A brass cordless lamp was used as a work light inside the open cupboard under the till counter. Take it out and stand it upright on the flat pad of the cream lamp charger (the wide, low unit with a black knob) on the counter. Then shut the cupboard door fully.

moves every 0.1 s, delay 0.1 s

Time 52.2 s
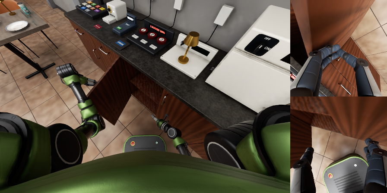C561 R537713309501585553593519468126t500425646i512574647m488574647e577637197 L407659356547584527412547507000t500504643i512495646m488494646e434648273

L561503480504500499500t500500501i500501500
L562504483504499500500
L563504487503499500500t500499500
L564505490503499500500
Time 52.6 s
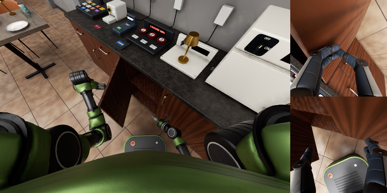C561 R537713309501585553593519468126t500425646i512574647m488574647e577637197 L425660351547583531412547509000t500504644i512495646m488495646e442651265

L564505494503499499500
L564506498503499499500
L564507502503499499500
L563507505502499498500
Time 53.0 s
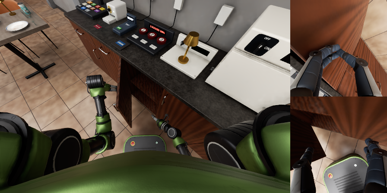C561 R537713309501585553593519468126t500425646i512574647m488574647e577637197 L447662350546582534412546509000t500503644i512495646m488495646e448654257

L562508509502499498500
L560508512502499497500
L557509515502499497500
L554509517502499497500m500501499
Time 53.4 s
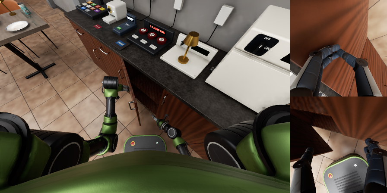C561 R537713309501585553593519468126t500425646i512574647m488574647e577637197 L468665353547580537412547509000t500503644i512495646m488495646e451654256

L549509518502499496500
L545508518501499496500
L540508518501499496500t500499500
L536508518501500496500
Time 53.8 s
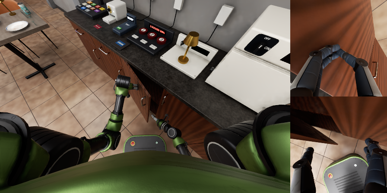C561 R537713309501585553593519468126t500425646i512574647m488574647e577637197 L485668360549578539414550509000t500503644i512495646m488495646e455653261

L532507518501500496500
L528507517501500496500
L525506515501500496500
L521506514501500496500
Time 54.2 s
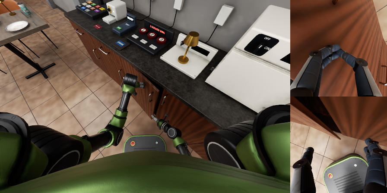C561 R537713309501585553593519468126t500425646i512574647m488574647e577637197 L496671367553575540416554509000t500503644i512495646m488495646e458651266

L518505512
L515504510501500497500
L512503509
L509502506500500498500
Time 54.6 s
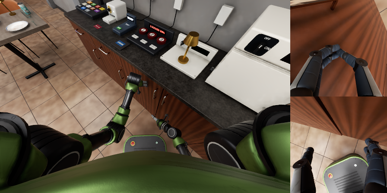C561 R537713309501585553593519468126t500425646i512574647m488574647e577637197 L502673371555573541418557509000t500503644i512495646m488495646e460650270

L505502504
hold
hold
hold
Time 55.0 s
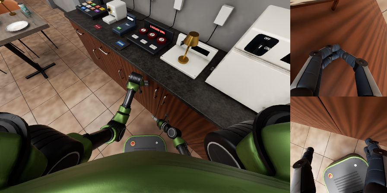C561 R537713309501585553593519468126t500425646i512574647m488574647e577637197 L505673373557572541419558509000t500503644i512495646m488496645e461649271

L495499495
L488499488t500505501i500497500m500496501
L479497478t500514501i500489500m500488501
L472494471t500520501i500483500m500483500
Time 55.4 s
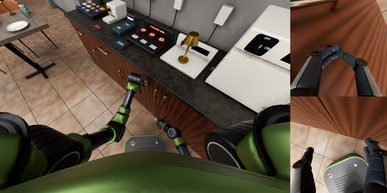C561 R537713308501585553593519468126t500425646i512574647m488574647e577637197 L503673371557572541419558509000t500505644i512494646m488494646e459651268

L467489466m500485501
L465485463
L467482465t500504500
L472480469
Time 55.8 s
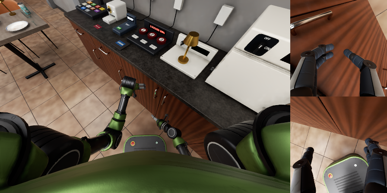C561 R537713309501585553593519468126t500425646i512574647m488574647e577637197 L494671361556572541419558509027t500522645i512479646m488478647e455653260

L478482476
L484485483
L491490490
L496495495
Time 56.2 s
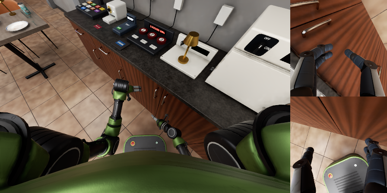C561 R537713309501585553593519468126t500425646i512574647m488574647e577637197 L486665352557572541419558509030t500524645i512477646m488477647e453654253

hold
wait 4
L499500500
hold
L499500500
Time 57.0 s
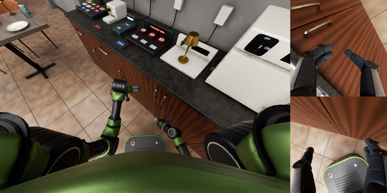C561 R537713309501585553593519468126t500425646i512574647m488574647e577637197 L485664351557572541419558509030t500524645i512477646m488477647e452654253

hold
hold
hold
hold
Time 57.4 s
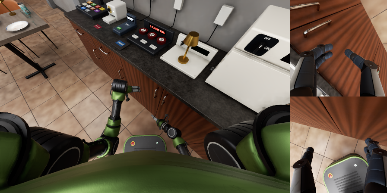C561 R537713309501585553593519468126t500425646i512574647m488574647e577637197 L485664351557572541419558509030t500524645i512477646m488477647e452654253

hold
hold
hold
hold
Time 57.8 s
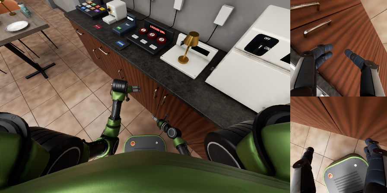C561 R537713309501585553593519468126t500425646i512574647m488574647e577637197 L485664351557572541419558509030t500524645i512477646m488477647e452654253

done
